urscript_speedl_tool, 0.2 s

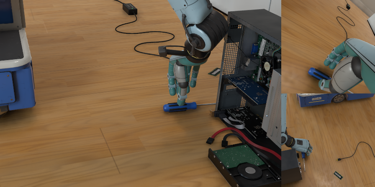R 119 523 969, 0 100 0, -18 0 98, 38, tips 17 28 148, 25 84 150, 5 84 149, -15 85 145, -33 87 130. Camera 573, 1 47 88, 100 -3 0

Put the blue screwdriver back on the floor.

speedl(in_tool([0.007, -0.003, 0.023, 0.00, 0.01, 0.04]), a=5)
rq_move(172)
set_thumb([0.002, 0.008, 0.000])
set_index([-0.002, -0.008, 0.000])
set_middle([0.000, -0.008, 0.000])
set_ring([0.000, -0.008, 0.000])
set_little([0.000, -0.008, 0.000])
